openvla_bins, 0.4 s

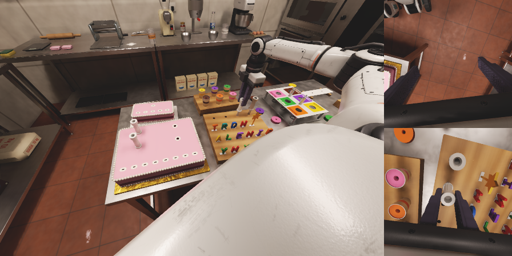R 263 -138 686, 0 67 74, 24 72 -65, 27. L -462 211 115, -1 67 74, -78 46 -43, 128. Base. Head -39 48. Camera 553, 0 -67 -75

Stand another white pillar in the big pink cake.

127 111 108 128 128 128 46 128 128 128 128 128 128 255 128 128 128 128 128
